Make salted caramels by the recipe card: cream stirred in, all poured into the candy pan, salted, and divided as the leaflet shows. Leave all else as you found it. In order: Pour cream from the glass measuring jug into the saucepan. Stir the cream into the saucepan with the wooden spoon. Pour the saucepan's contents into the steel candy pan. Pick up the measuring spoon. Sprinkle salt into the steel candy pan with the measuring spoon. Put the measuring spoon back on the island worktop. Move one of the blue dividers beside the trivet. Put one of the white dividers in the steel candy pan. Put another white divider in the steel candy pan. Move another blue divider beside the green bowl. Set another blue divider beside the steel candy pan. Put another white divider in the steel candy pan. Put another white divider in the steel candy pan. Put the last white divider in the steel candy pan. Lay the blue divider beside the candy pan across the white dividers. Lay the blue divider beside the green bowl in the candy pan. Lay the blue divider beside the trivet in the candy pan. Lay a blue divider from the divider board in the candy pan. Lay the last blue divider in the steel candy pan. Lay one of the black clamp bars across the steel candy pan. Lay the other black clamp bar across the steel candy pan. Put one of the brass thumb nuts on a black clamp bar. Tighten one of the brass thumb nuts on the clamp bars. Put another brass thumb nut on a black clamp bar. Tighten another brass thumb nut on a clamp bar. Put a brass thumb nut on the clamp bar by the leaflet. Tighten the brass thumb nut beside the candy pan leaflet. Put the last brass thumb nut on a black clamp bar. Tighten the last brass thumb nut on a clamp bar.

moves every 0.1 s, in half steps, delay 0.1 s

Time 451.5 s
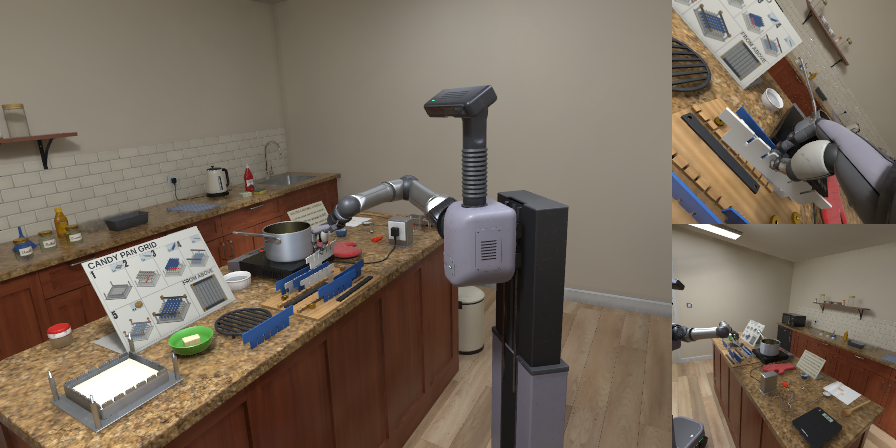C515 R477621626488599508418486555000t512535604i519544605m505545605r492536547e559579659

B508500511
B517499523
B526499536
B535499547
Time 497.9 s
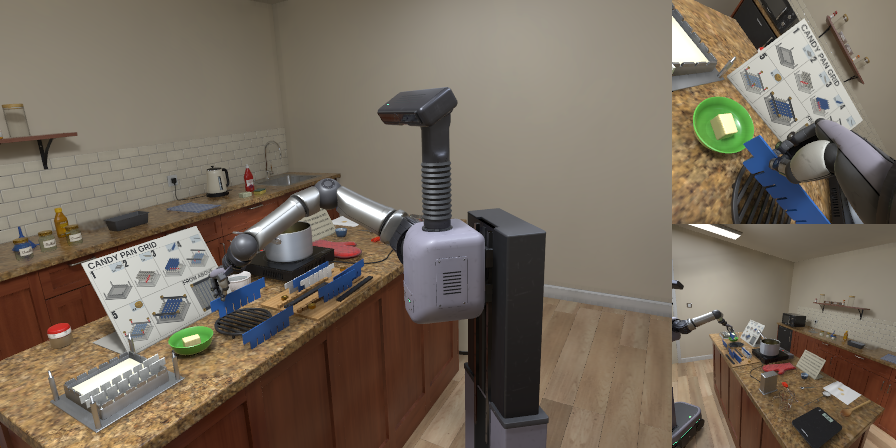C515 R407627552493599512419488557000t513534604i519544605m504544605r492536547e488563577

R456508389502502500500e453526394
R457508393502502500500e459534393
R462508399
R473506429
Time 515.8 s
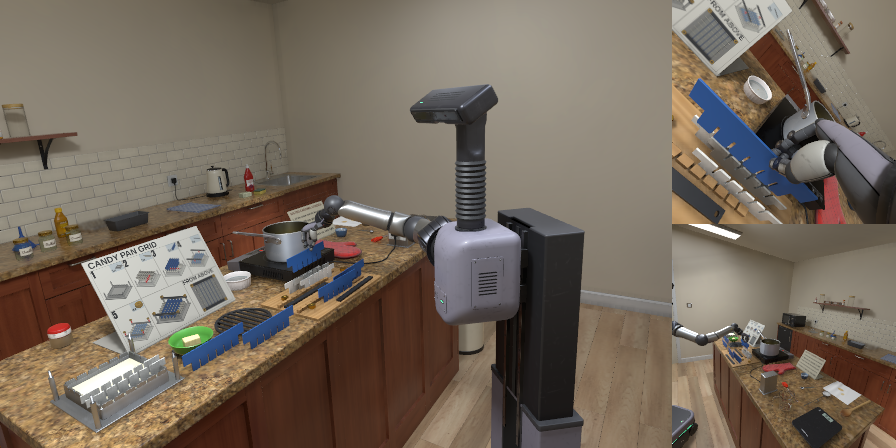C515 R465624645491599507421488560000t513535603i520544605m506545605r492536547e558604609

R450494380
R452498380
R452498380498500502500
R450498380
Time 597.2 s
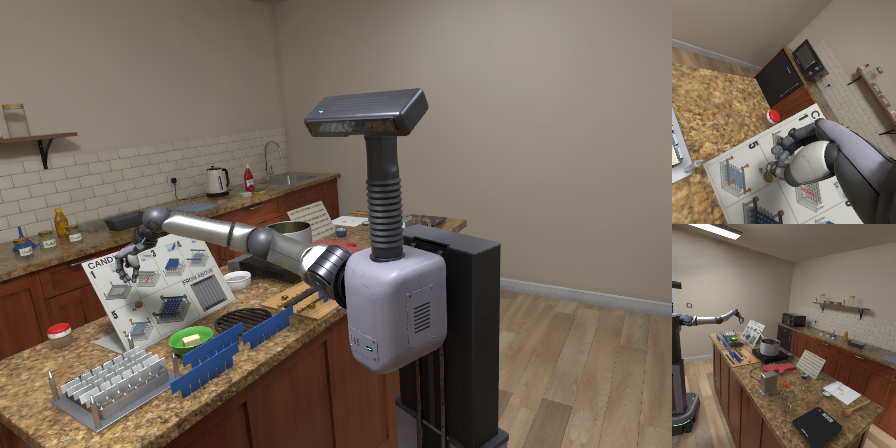C515 R350607559492600505404491527008t513529605i520550605m506550605r492534556e448587549

B481481449
B487486464
B493493481
hold
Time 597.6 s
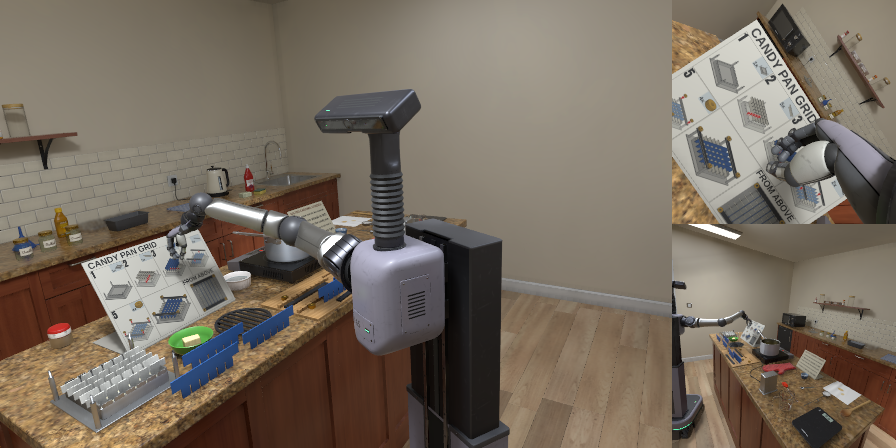C515 R369607597493600506409491541008t513529605i520550605m506550605r492534556e464587572

hold
hold
hold
hold
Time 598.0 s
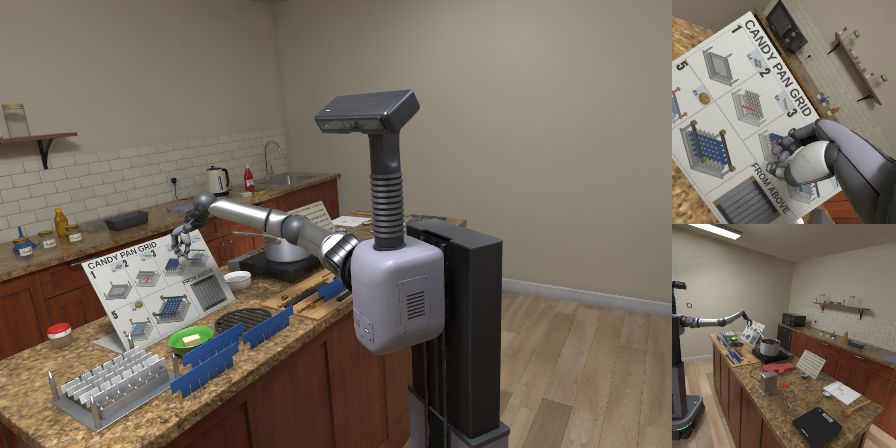C515 R370606598493600506410491542008t513529605i520550605m506550605r492534556e465587574

hold
hold
hold
hold
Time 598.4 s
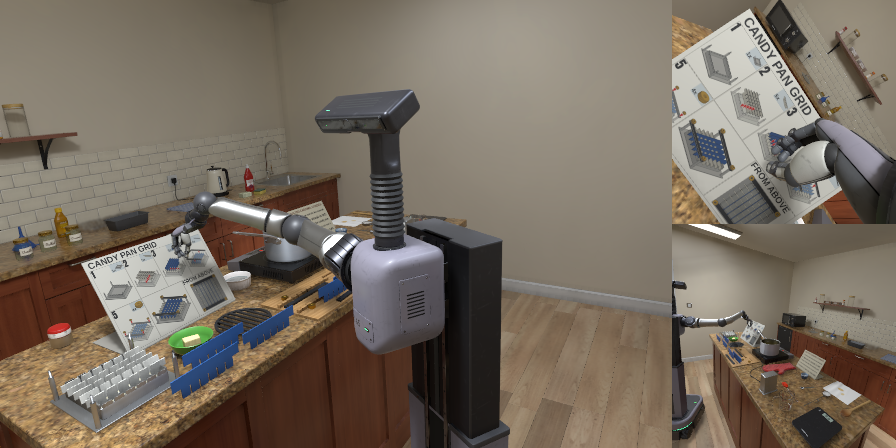C515 R370607598493600506410491542008t513529605i520550605m506550605r492534556e465587574

hold
hold
R517512458500502500500t500497500i500503500m500503500
R531524417500504502500
R542532390500506502500
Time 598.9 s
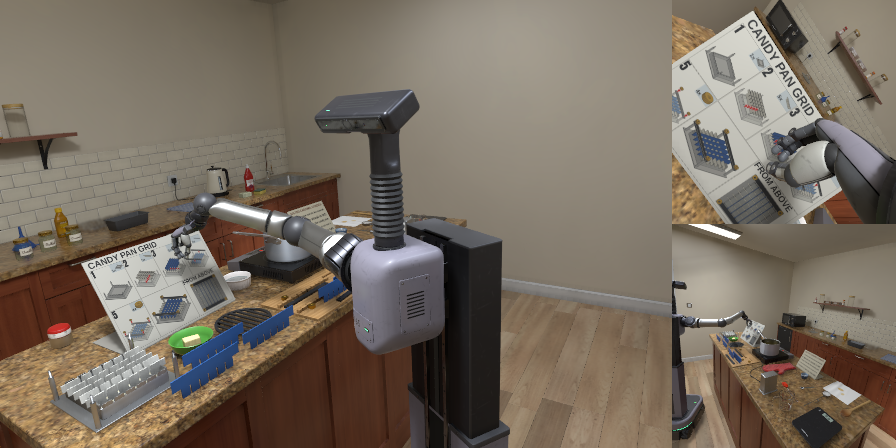C515 R371608595493600506410491542011t513528605i520551605m506551605r492534556e466588574

R544532384500508502500
R545536382500508502500
R545538382500508502500
R545538382500506502500
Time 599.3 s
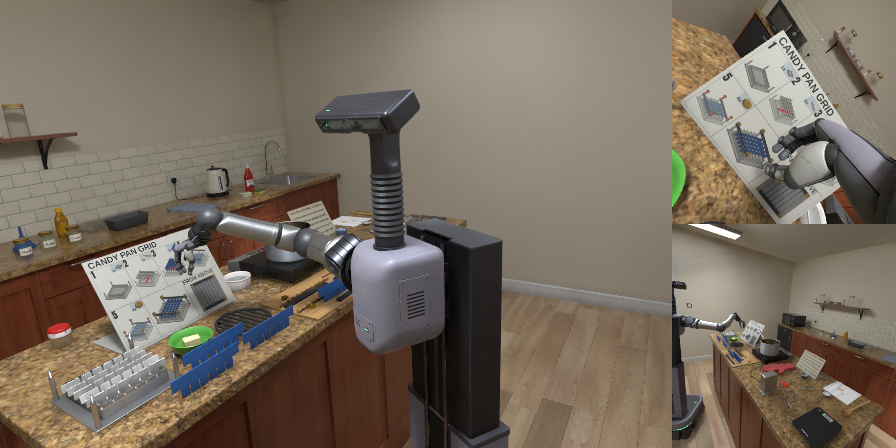C515 R379614574491599507412489547014t513526605i520553605m506553605r492534556e472599577

R545536382500506500500
R545536382498506500500
R543536382498508500500
R543538384498508502500
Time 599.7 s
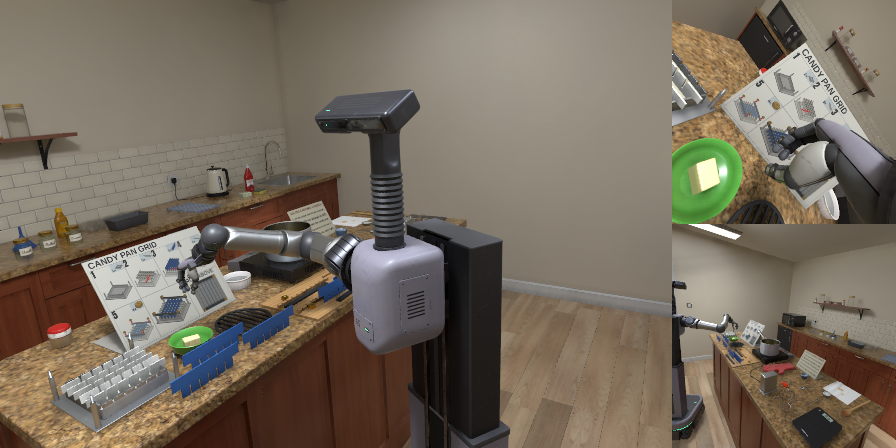C515 R387621554491599507414488550014t513526605i520553605m506553605r492534556e474601577

R543536384500508502500
R543536384500506502500
R544536384500506500500
R543536384498506500500
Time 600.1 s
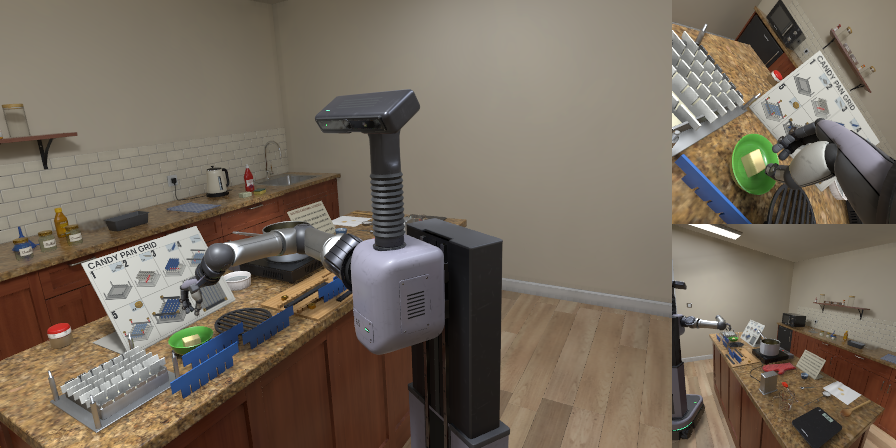C515 R394628533489599508417487554014t513526605i520553605m506553605r492534556e469595576

R542536386498508500500
R542534390500508502500
R539532398500506502500
R528522427
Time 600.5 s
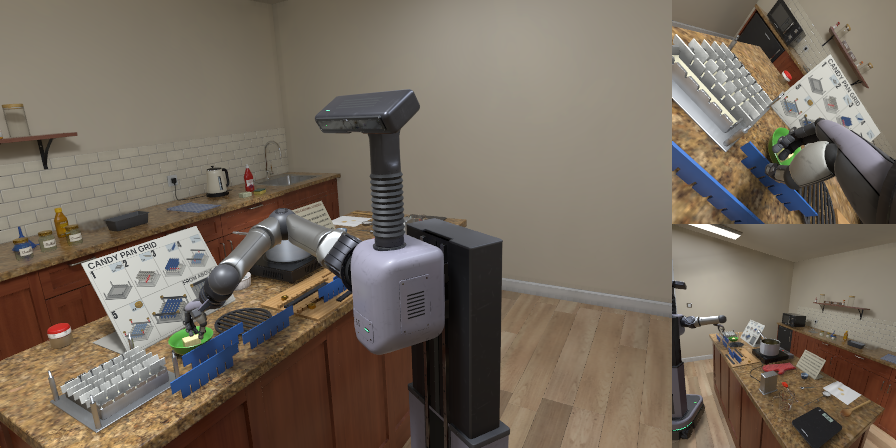C515 R402635513489599509420486558014t513526605i520553605m506553605r492534556e456580566

R517512458498502500500
hold
hold
hold
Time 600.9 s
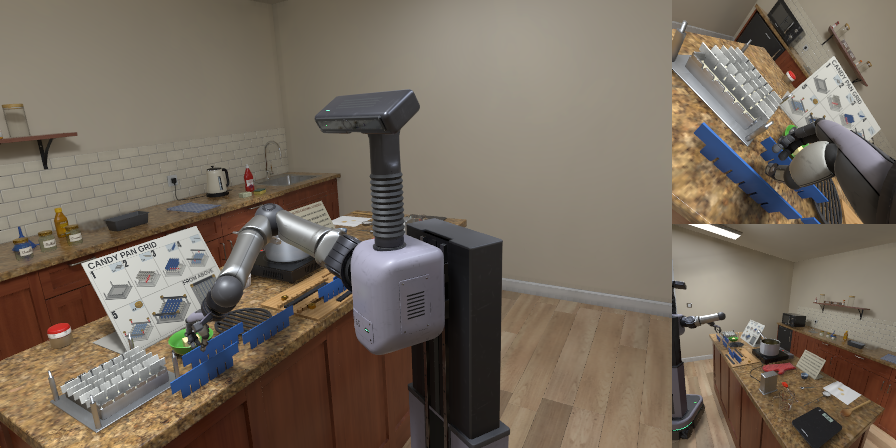C515 R404637506489599508421486559014t513526605i520553605m506553605r492534556e449574557

hold
hold
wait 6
R501518494500498500500
R501536490
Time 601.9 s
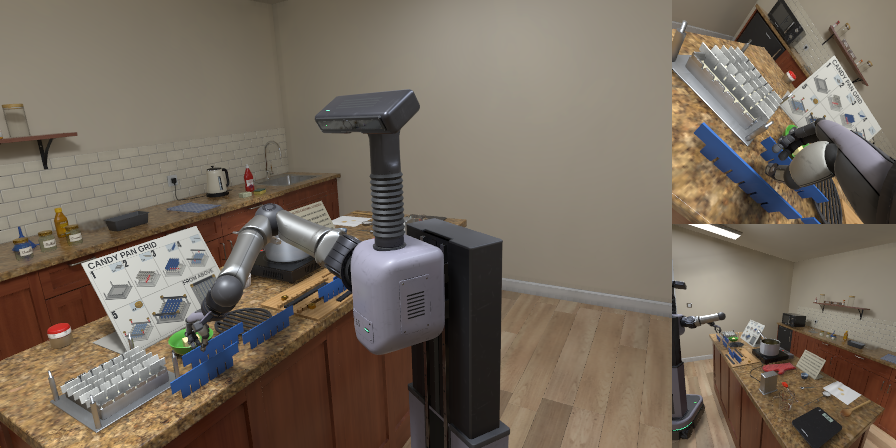C515 R404637506489599508420486559014t513526605i520553605m506553605r492534556e449574558

R499544490500496500500
R499540492
R500532496
R502528498
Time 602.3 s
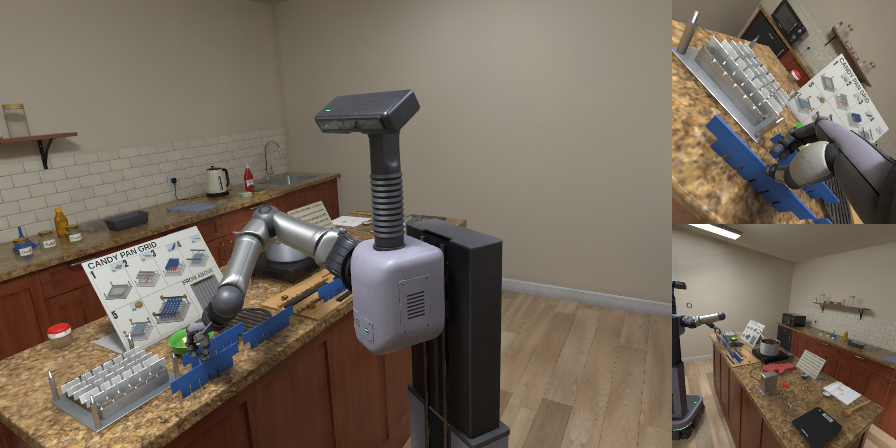C515 R404644504489599508419486558014t513526605i520553605m506553605r492534556e447575555

R502524498
R502522498
R500514498
hold
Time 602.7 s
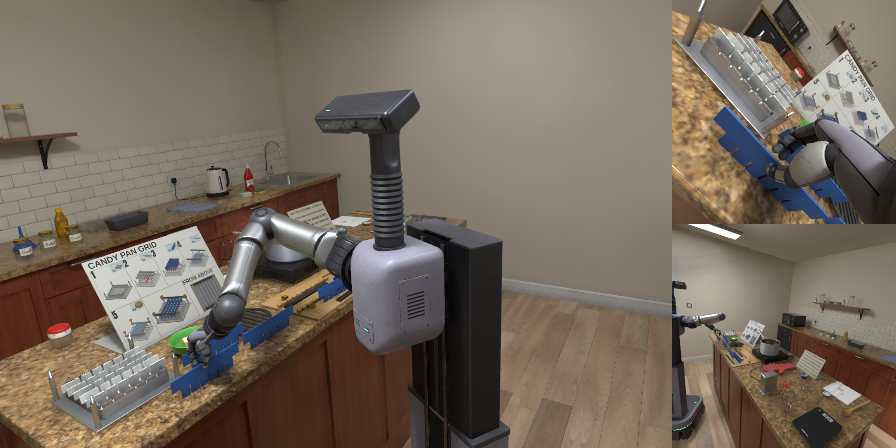C515 R404649504489599508419486557014t513526605i520553605m506553605r492534556e445576553

hold
hold
R502498498
Rt500501500i500499500m500499500
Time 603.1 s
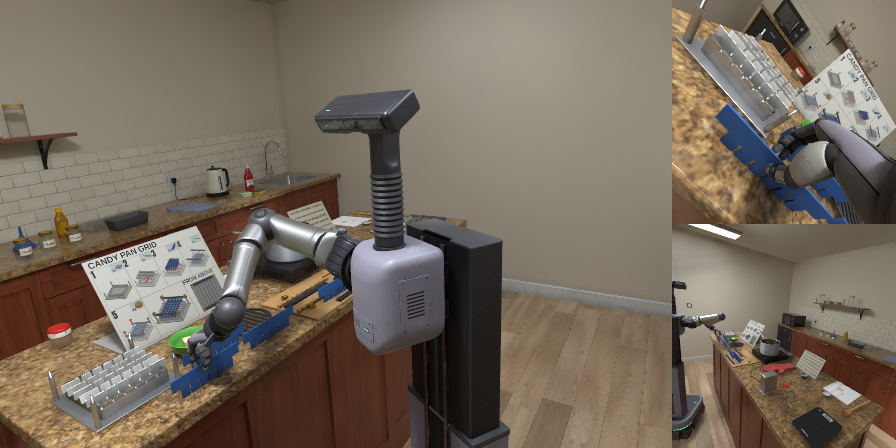C515 R404650504489599508419486557014t513526605i520553605m506553605r492534556e445576553

Rt500506500i500495500m500495500
Ri500495500
Rt500505500i500494500m500495500
Rt500505500i500494500m500495500
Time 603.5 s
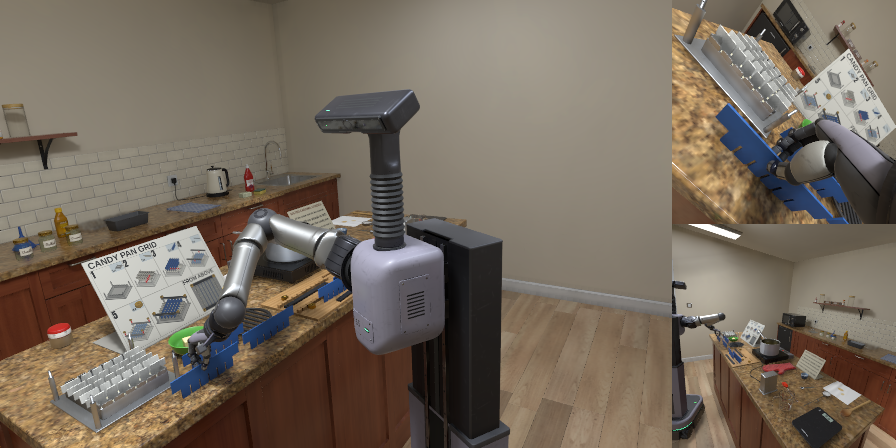C515 R404650504489599508419486557005t513531605i520548606m506548605r492534556e445576553

Rt500505500i500494500m500495500
Rt500502499i499498499m500499499
Rt501515493i498493496m499494496r500500499
Rt503526486i496488493m499489493r500500497
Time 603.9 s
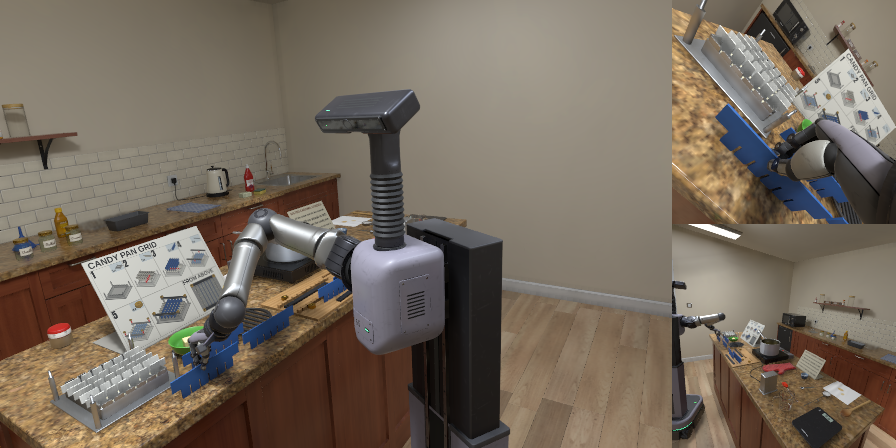C515 R404650504489599508419486557000t513532605i520544606m506546605r492534556e445576553

Rt505532481i496485491m498486491
Rt505529483
Rt505529483i497484492r500500498
Rm497485492r500500498
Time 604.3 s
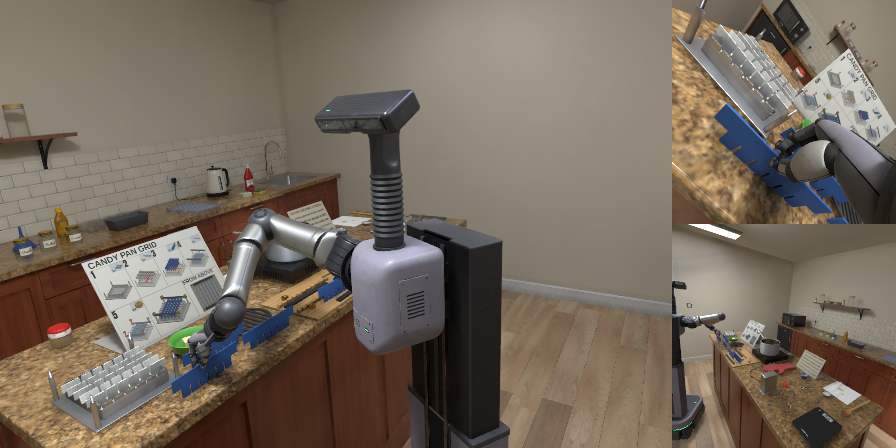C515 R404650504489599508419486557000t513535604i521544605m507545604r492534553e445576553

R502486498i495485493r500500498
R502468498
R502442498m499485491r500500498
R502420498e522486522
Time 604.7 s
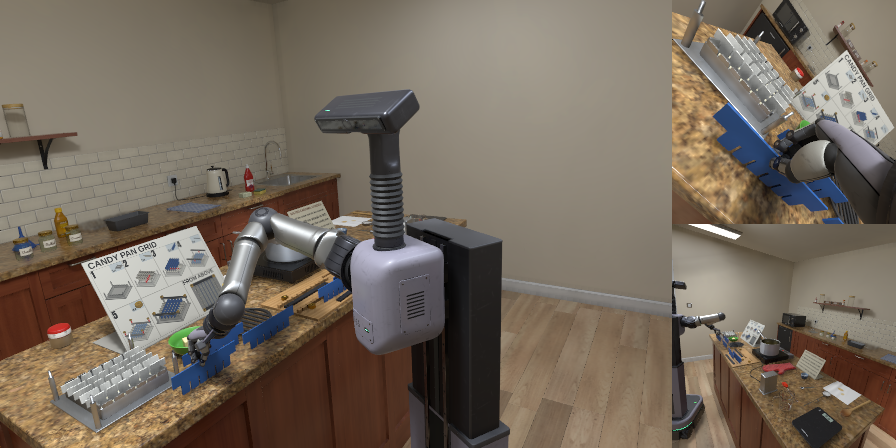C515 R404647504489599508419486557000t512535604i522543605m504545605r492534550e446575554

R492408501502490500500e530490535
R477408506502474500500r500501498
R461416510502456500500
R448426513500444500500
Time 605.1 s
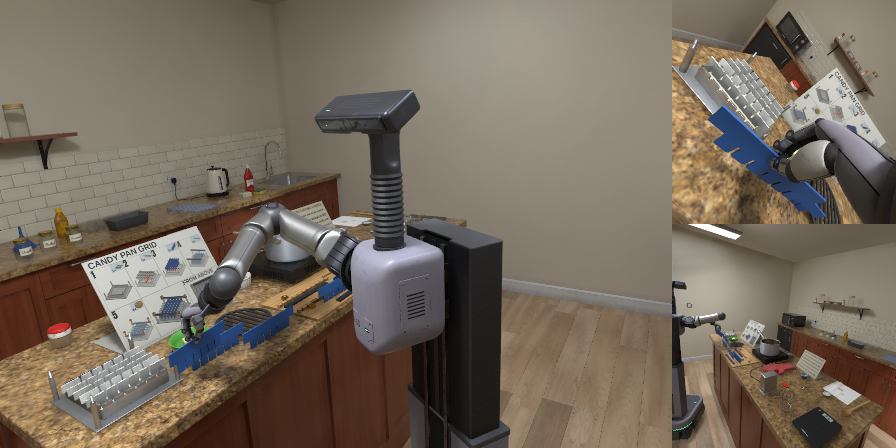C515 R402631505488599507414486549000t513535604i523543605m506546605r492535548e451574559

R442440514500436502500
R440454514500434502500t506530483m498484490r500501499
R440470516500432502500
R438484516500432502500
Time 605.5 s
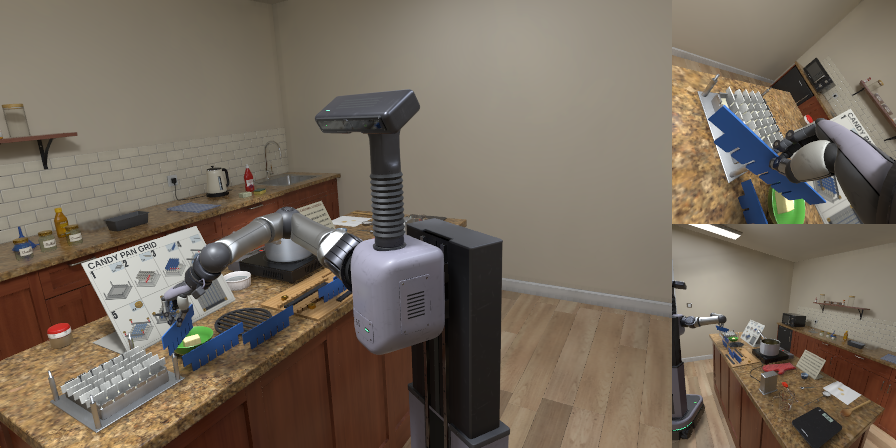C515 R391621507487599501402487513000t513535604i523543605m505546605r492536547e459580568

R438492516502432502500
R438498516502434500500
R438498514502434500500
R438498514500432500500i493485492
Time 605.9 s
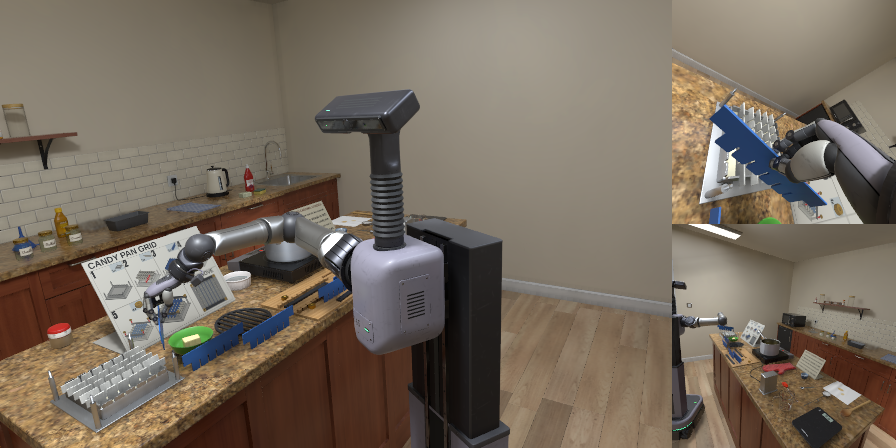C515 R380620510488599496405487472000t512535604i523543605m504545605r492536547e462584571

R438498516500432502500
R438498516500434502500
R442508512500438504500
R451528509500446502500
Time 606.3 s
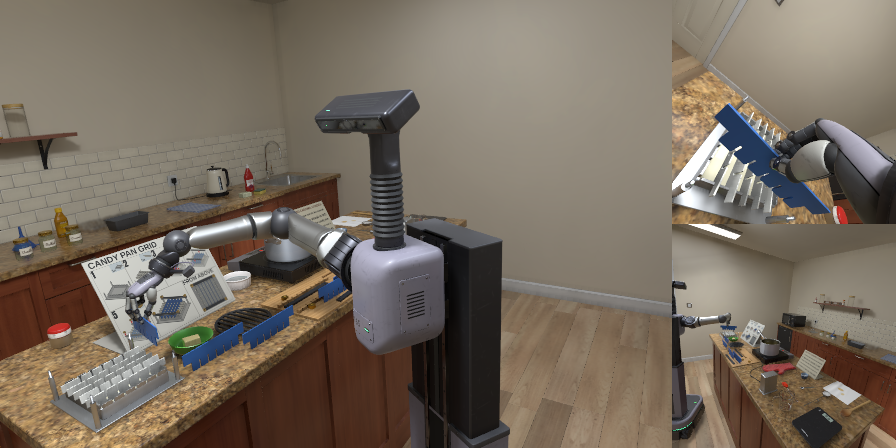C515 R368620513491599492424488436000t512535604i520544605m504545605r492536547e457579567

R465536504500460502500
R480530502498476502500
R492514499498488502500
R500504500500496502500
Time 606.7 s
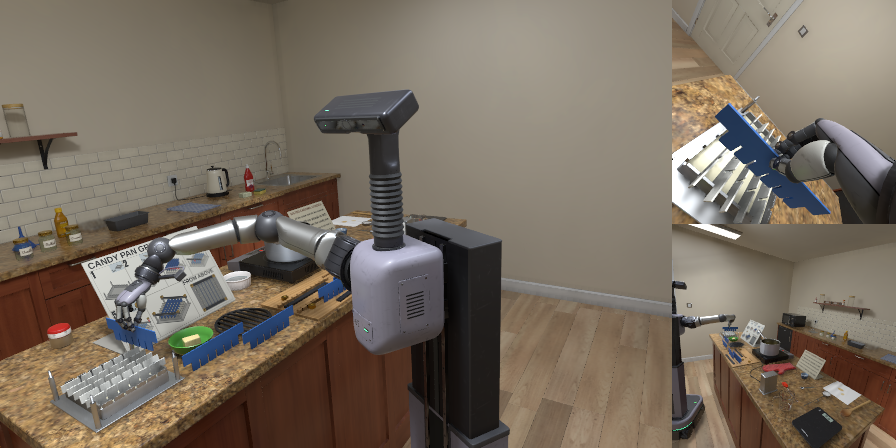C515 R362626514493599489441487420000t512535604i520544605m504545605r492536547e449579559

hold
hold
hold
hold
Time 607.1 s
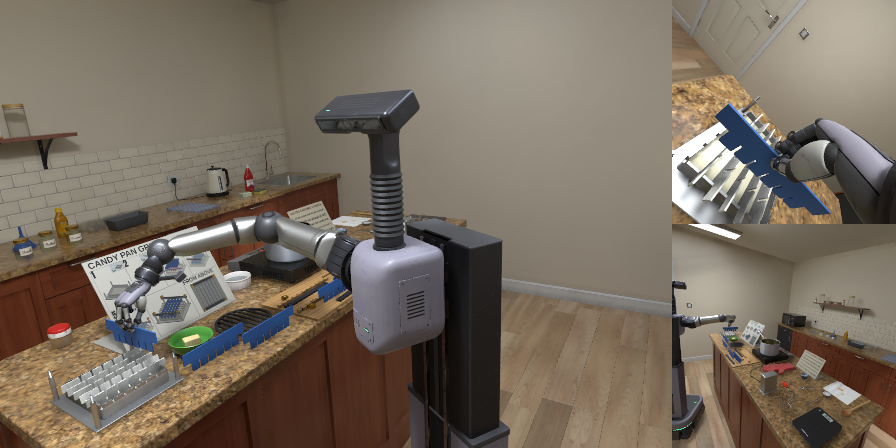C515 R362626514492599489442486420000t512535604i520544605m504545605r492536547e448579558

hold
hold
R504496500
hold
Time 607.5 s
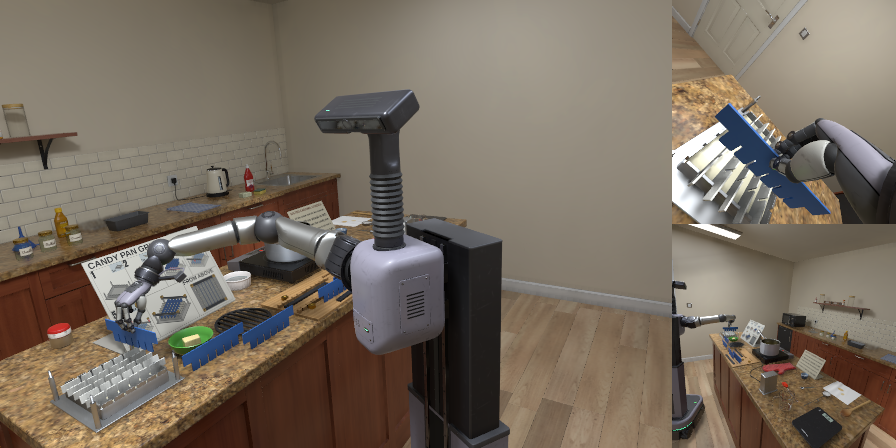C515 R362626514492599489442486420000t512535604i520544605m504545605r492536547e448579558

hold
R502498498
hold
hold
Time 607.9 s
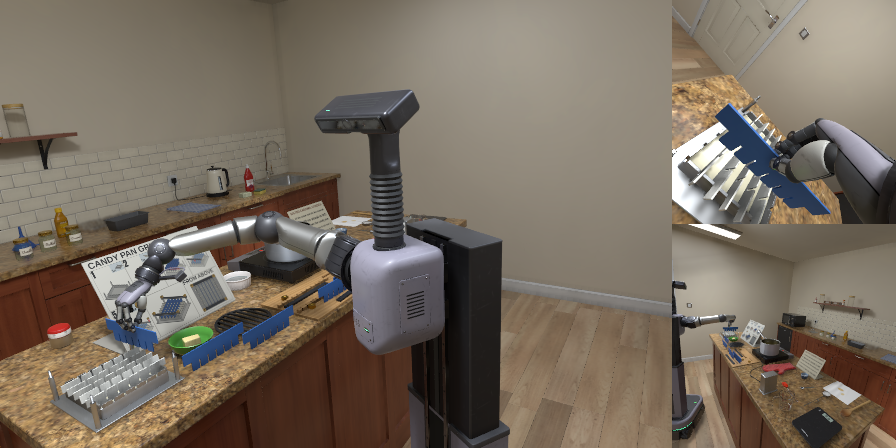C515 R362626515492599489442486420000t512535604i520544605m504545605r492536547e448580559

hold
hold
hold
hold
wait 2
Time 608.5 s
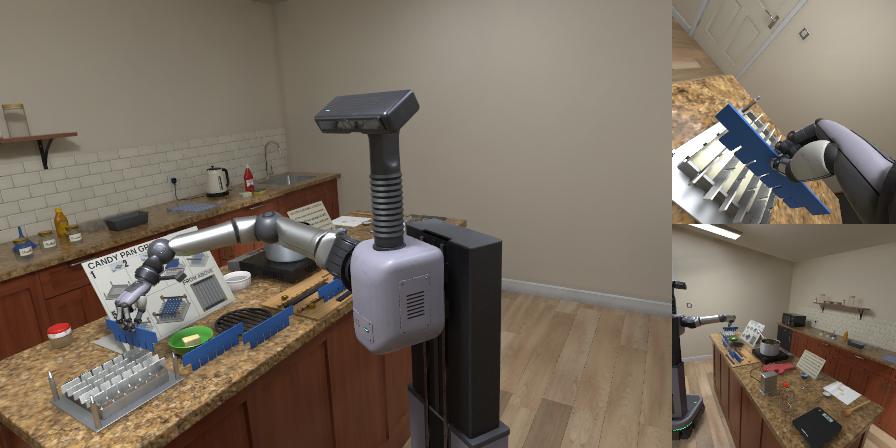C515 R362626514492599489442486420000t512535604i520544605m504545605r492536547e448580559

hold
hold
hold
hold
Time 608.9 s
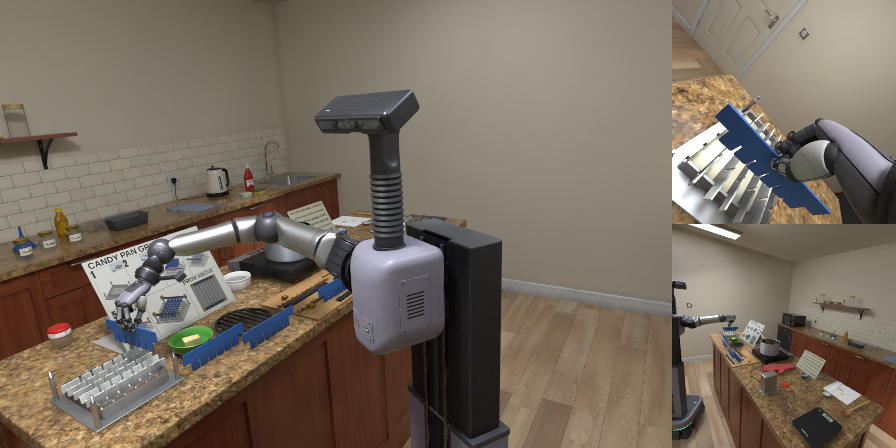C515 R362626514492599489442486420000t512535604i520544605m504545605r492536547e448580559

hold
R503510490502504502500
R504522484504508504500
R504530484
R503528492502504502500
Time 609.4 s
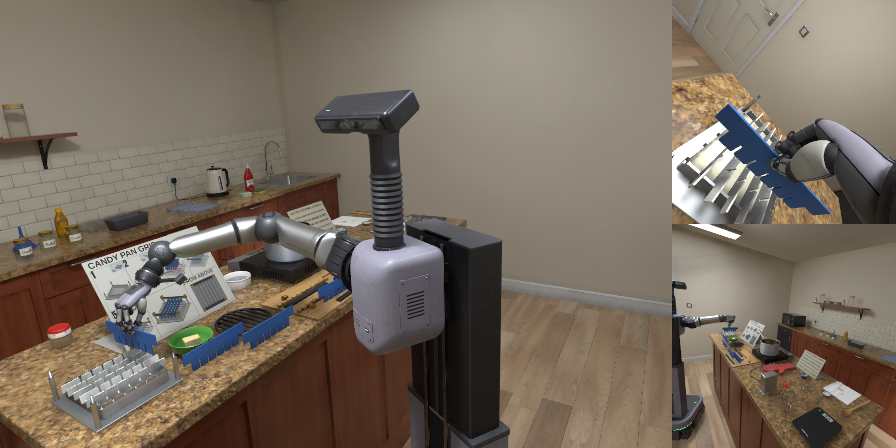C515 R362628513491599490440486421000t512535604i520544605m504545605r492536547e449580559

R502524496
R502516498
hold
R504502498
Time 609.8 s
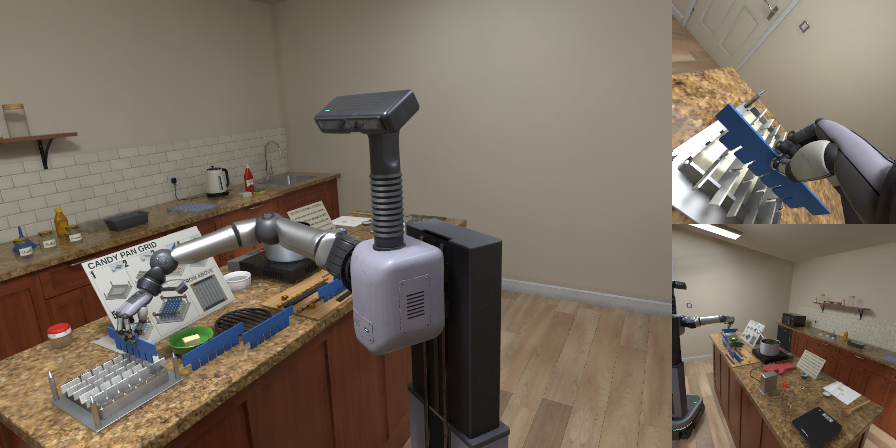C515 R362633512490599491439487422000t512535604i520544605m504545605r492536547e448581559

hold
hold
hold
hold
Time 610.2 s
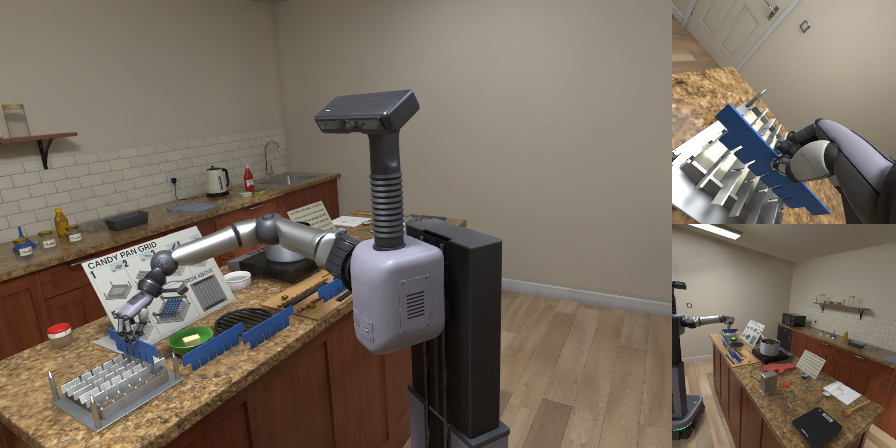C515 R362634512490599491439486422000t512535604i520544605m504545605r492536547e448581559

Rt506529484i496483491
hold
hold
hold
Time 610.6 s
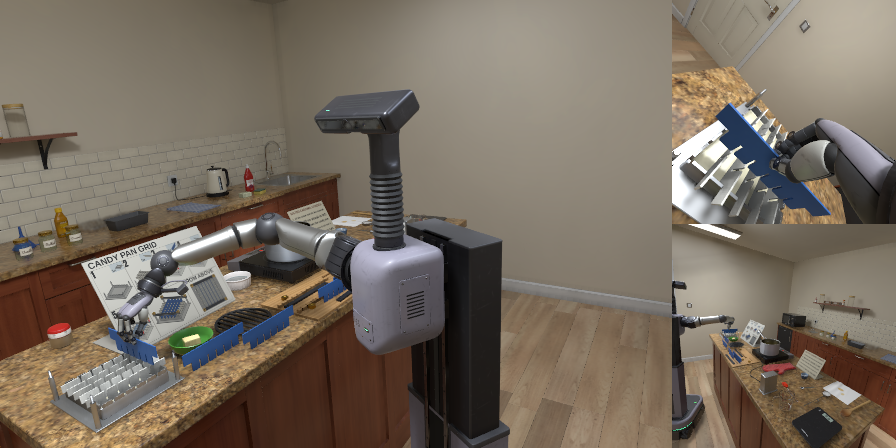C515 R362634512490599491439486422000t512535604i519544605m504545605r492536547e448581559

hold
hold
hold
hold
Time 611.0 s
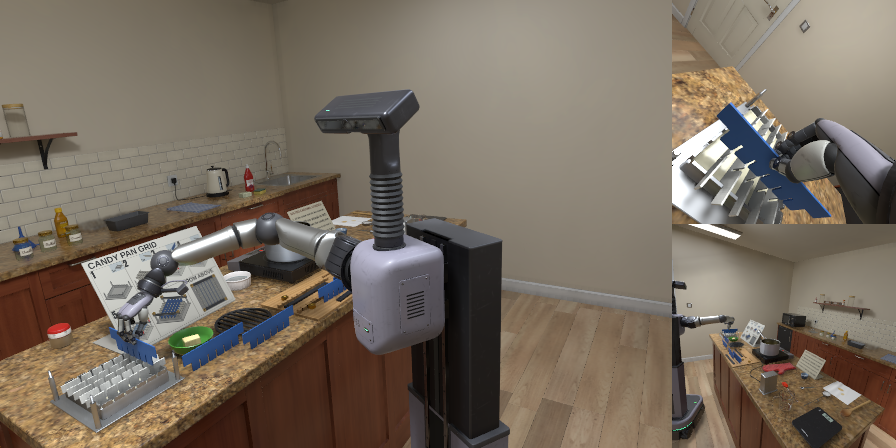C515 R362634512490599491439486422000t512535604i519544605m504545605r492536547e448581559

R502502498500500502500
R502506500
R502508500
R504508498
